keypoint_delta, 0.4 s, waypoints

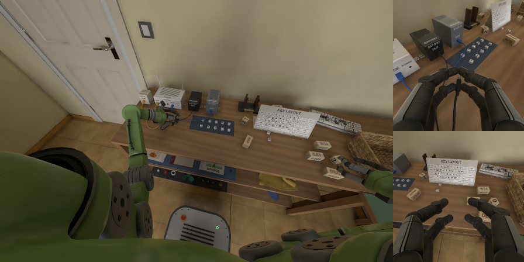R 577 472 195, 8 60 79, 100 0 -10, 36, tips 18 -26 147, 18 26 147, -18 20 147, -18 -19 147. L -121 586 539, 71 57 42, 51 -1 -86, 0, tips 18 5 146, 18 -8 146, -18 -12 147, -18 12 147. Base. Camera 706, 0 80 60, 100 0 0

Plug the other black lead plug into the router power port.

R500500500505500500496500500t500500500i500500500m500500500r500500500 L518514519446497573433496560t500497499i500503499m500507497r500493497 B500500500
